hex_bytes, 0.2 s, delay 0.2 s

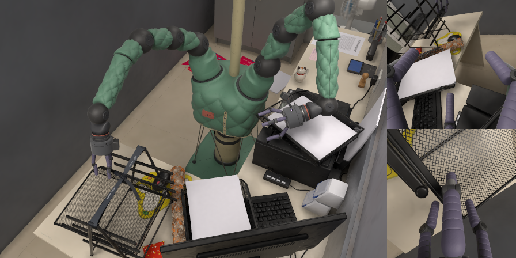R -383 1058 733, -4 91 -41, -34 -40 -85, 54. L 228 937 841, -94 32 -11, -14 -8 99, 102. Camera 1948, -3 75 67, 100 4 0

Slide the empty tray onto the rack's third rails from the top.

62182E7917968107FBAFC800800800800800800000
